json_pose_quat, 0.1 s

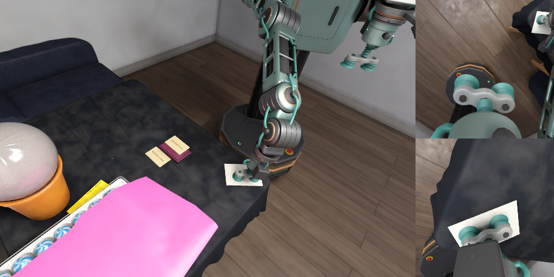R 742 -209 2, 6 -25 -97, 16 -95 26, 40. L 585 -4 303, 0 0 -100, 0 -100 0, 40. Camera 1123 -316 544, -69 -3 -73, -13 99 9
{"right": {"position": [0.742, -0.209, 0.002], "rotation": [0.128, 0.988, 0.084, 0.020], "gripper": 0.040}, "left": {"position": [0.585, -0.004, 0.303], "rotation": [0.000, -1.000, 0.000, 0.000], "gripper": 0.040}}

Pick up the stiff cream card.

{"right": {"position": [0.742, -0.211, 0.000], "rotation": [0.128, 0.988, 0.083, 0.021]}}
